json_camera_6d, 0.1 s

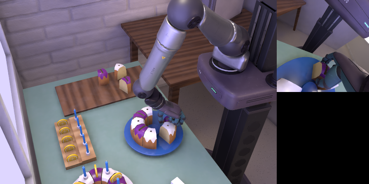R 130 127 1204, 1 77 64, 100 -7 7, 50, tips 15 14 125, 24 79 126, 6 79 126, -10 42 59, -21 41 53. Base. Camera 945, 0 -76 -65
{"arm": {"position": [0.130, 0.127, 1.204], "rotation": [-0.096, -0.638, 0.764, 0.995, -0.067, 0.069], "gripper": 0.050, "thumb": [0.015, 0.014, 0.125], "index": [0.024, 0.079, 0.126], "middle": [0.006, 0.079, 0.126], "ring": [-0.010, 0.042, 0.059], "little": [-0.021, 0.041, 0.053]}, "base": [0.000, 0.000, 0.000]}

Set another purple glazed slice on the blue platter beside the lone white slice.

{"arm": {"position": [0.129, 0.131, 1.207], "rotation": [-0.095, -0.638, 0.764, 0.995, -0.065, 0.070], "gripper": 0.052, "thumb": [0.015, 0.012, 0.125], "index": [0.024, 0.081, 0.126], "middle": [0.006, 0.081, 0.126], "ring": [-0.011, 0.042, 0.059], "little": [-0.021, 0.041, 0.054]}, "base": [0.000, 0.000, 0.000]}
